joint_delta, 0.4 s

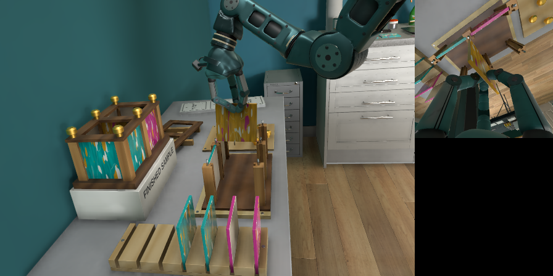R joints -37 26 93 28 -104 129, 411 282 232, -1 -18 -98, 15 -97 18, 2, tips 0 -7 149, 13 7 152, -6 3 151. Torso joints 833. Base. Camera -408 473 525, 91 -12 -40, -18 -98 -11

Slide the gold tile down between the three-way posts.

R501494497499507495511t500515491i474484481m524486480
